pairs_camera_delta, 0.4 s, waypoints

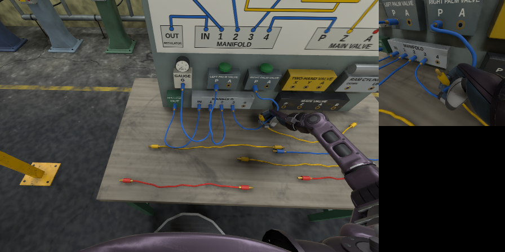R 292 -9 698, -62 46 64, -1 -82 58, 0, tips 13 39 83, 16 43 92, 6 39 52, -8 36 47, -18 35 42. Base. Head 2 56. Camera 1446, 0 -56 -83

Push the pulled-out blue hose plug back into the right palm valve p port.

position x=+42 y=+3 z=+18 rotation rx=+2.0 ry=+2.2 rz=-0.5 thumb thumb_x=+5 thumb_y=+14 thumb_z=-5 index index_x=+6 index_y=-23 index_z=-23 middle middle_x=+0 middle_y=-1 middle_z=+1 ring ring_x=+0 ring_y=+0 ring_z=+0 little little_x=+1 little_y=-1 little_z=+1 | base forward=+0 left=+0 turn_left=+0.1
